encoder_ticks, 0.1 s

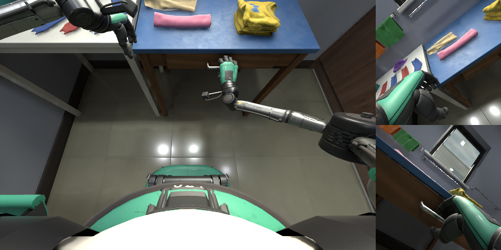R joints 55 37 -85 79 -55 -55 125, 654 -158 663, 77 0 -64, 64 -1 77, 31, tips 15 24 125, 21 69 125, 4 70 126, -12 70 122, -27 73 109. L joints 92 60 -85 111 51 -63 61, 587 197 834, 5 -5 -100, -100 0 -5, 56, tips 15 -11 124, 21 -82 125, 4 -82 125, -13 -83 122, -28 -85 109. Torso joints 164. Base. Head 0 56. Camera 163 0 1177, 35 0 -93, 0 -100 0
2674,2464,1076,2948,1419,1419,3470,31,15,24,125,21,69,125,4,70,126,-12,70,122,-27,73,109,3090,2727,1085,3312,2624,1336,2737,56,15,-11,124,21,-82,125,4,-82,125,-13,-83,122,-28,-85,109,164,0,0,2048,2047,2685

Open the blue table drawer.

2674,2465,1076,2949,1420,1419,3469,27,15,28,125,21,68,125,4,67,126,-12,67,122,-27,71,109,3090,2727,1085,3312,2624,1336,2737,56,15,-12,124,21,-82,125,4,-82,125,-12,-83,122,-28,-85,109,164,0,0,2048,2047,2683
